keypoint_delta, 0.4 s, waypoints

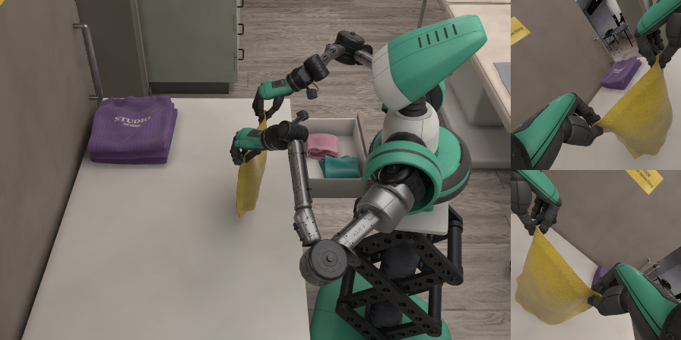R 30 1034 1392, -27 96 -1, -96 -27 -6, 0, tips 16 40 125, 22 52 126, 4 49 125, -13 47 122, -28 49 109. L -21 1033 1205, -22 97 14, 82 26 -52, 0, tips 14 -40 124, 22 -51 126, 6 -50 125, -12 -47 121, -27 -49 109. Base. Camera 2139, 1 67 74, 100 -1 0

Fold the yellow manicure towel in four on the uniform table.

R500500500t505542475i496474487m502488493r500500500l500500500 L500500500t506458475i496526487m499513493r500500500l500499500 B500500500
